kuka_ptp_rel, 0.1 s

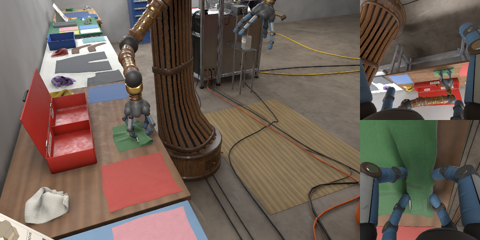R joints -54 -46 94 83 46 -88 -49, 204 -834 872, 0 0 -100, 99 11 0, 73, tips 0 -49 177, 45 1 177, 1 44 177, -45 -2 178. L joints -1 84 -82 79 101 -89 -111, 561 -263 1241, -29 -18 -94, 94 -22 -25, 195, tips 0 110 179, 146 0 157, 0 -110 179, -146 0 157. Torso joints 532. Base. Camera 984 -1693 1599, -46 73 -51, 86 51 -3

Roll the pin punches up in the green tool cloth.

R: GRIP(71.5)
R: SET_thumb({thumb_x 0.0, thumb_y -0.9, thumb_z 0.1})
R: SET_index({index_x 1.3, index_y 0.0, index_z 1.1})
R: SET_ring({ring_x -2.1, ring_y 0.0, ring_z 0.8})
